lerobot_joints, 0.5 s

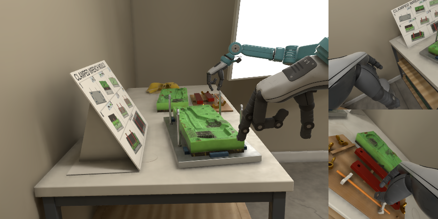R joints 68 74 -40 74 83 -64 -9, 580 -564 869, 0 0 -100, 100 4 0, 7, tips 15 31 125, 16 62 125, 6 44 74. L joints 112 75 -80 74 103 -67 7, 597 486 976, 2 -34 -94, -100 -5 -1, 61, tips 15 5 124, 15 -99 125, 6 -44 74. Torso joints 166. Base. Camera 740 953 1136, 7 -97 -24, -100 -6 -5
{"right_j1.pos": 67.9, "right_j2.pos": 74.4, "right_j3.pos": -39.7, "right_j4.pos": 73.8, "right_j5.pos": 82.5, "right_j6.pos": -63.9, "right_j7.pos": -9.4, "right_grip.pos": 8, "right_thumb_x.pos": 15.3, "right_thumb_y.pos": 30.5, "right_thumb_z.pos": 124.6, "right_index_x.pos": 15.7, "right_index_y.pos": 62.3, "right_index_z.pos": 125.0, "right_middle_x.pos": 6.3, "right_middle_y.pos": 43.6, "right_middle_z.pos": 74.5, "left_j1.pos": 112.0, "left_j2.pos": 74.8, "left_j3.pos": -80.4, "left_j4.pos": 73.5, "left_j5.pos": 103.1, "left_j6.pos": -67.4, "left_j7.pos": 6.9, "left_grip.pos": 64, "left_thumb_x.pos": 14.7, "left_thumb_y.pos": 5.1, "left_thumb_z.pos": 124.2, "left_index_x.pos": 14.6, "left_index_y.pos": -99.0, "left_index_z.pos": 125.5, "left_middle_x.pos": 6.3, "left_middle_y.pos": -43.7, "left_middle_z.pos": 74.1, "t1.pos": 166.3, "forward.pos": 0.0, "left.pos": 0.0, "turn_left.pos": 0.0}

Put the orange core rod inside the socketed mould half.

{"right_j1.pos": 60.8, "right_j2.pos": 78.0, "right_j3.pos": -42.4, "right_j4.pos": 80.5, "right_j5.pos": 83.3, "right_j6.pos": -55.4, "right_j7.pos": -3.9, "right_grip.pos": 8, "right_thumb_x.pos": 15.3, "right_thumb_y.pos": 30.6, "right_thumb_z.pos": 124.7, "right_index_x.pos": 15.6, "right_index_y.pos": 62.8, "right_index_z.pos": 125.5, "right_middle_x.pos": 6.2, "right_middle_y.pos": 43.5, "right_middle_z.pos": 73.9, "left_j1.pos": 112.0, "left_j2.pos": 74.7, "left_j3.pos": -80.4, "left_j4.pos": 73.4, "left_j5.pos": 103.1, "left_j6.pos": -67.4, "left_j7.pos": 6.8, "left_grip.pos": 64, "left_thumb_x.pos": 14.9, "left_thumb_y.pos": 5.2, "left_thumb_z.pos": 124.2, "left_index_x.pos": 14.7, "left_index_y.pos": -99.0, "left_index_z.pos": 125.5, "left_middle_x.pos": 6.3, "left_middle_y.pos": -43.7, "left_middle_z.pos": 74.3, "t1.pos": 166.4, "forward.pos": 0.1, "left.pos": -0.3, "turn_left.pos": 0.0}
